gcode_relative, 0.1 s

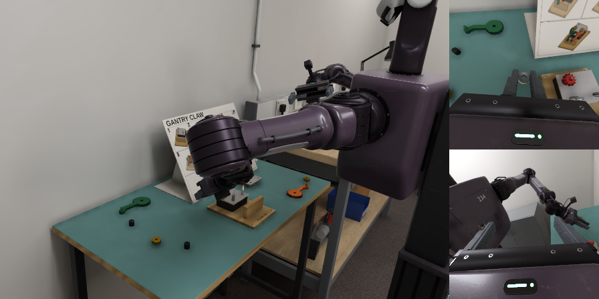R 360 -92 378, -43 90 -7, 87 39 -31, 110. L 475 249 86, 73 -4 -68, -6 -100 -1, 21. Base. Camera -265 914 604, 66 -67 -35, -69 -72 6

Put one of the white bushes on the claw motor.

T1 G91 G1 X0.5 Y-0.4 Z-0.2
T2 G91 G1 X-4.4 Y-26.0 Z8.1 A-0.2 B0.0 C-6.0 S0.7
